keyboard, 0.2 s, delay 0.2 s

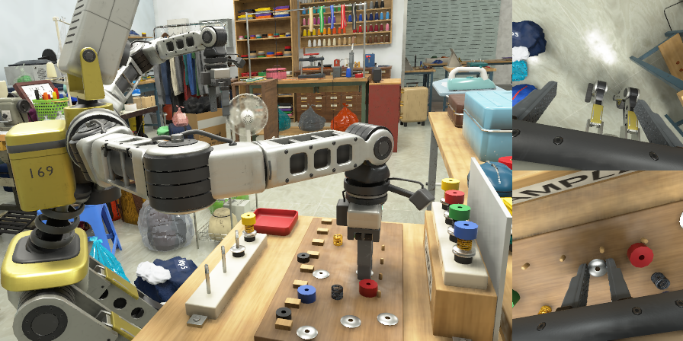R 160 355 626, 0 100 0, -31 0 -95, 25. L -119 165 1263, 0 100 0, 38 0 -92, 110. Base. Camera 377, -2 27 96, 100 6 0

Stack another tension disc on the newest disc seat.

R> a15 r35 w5 x25
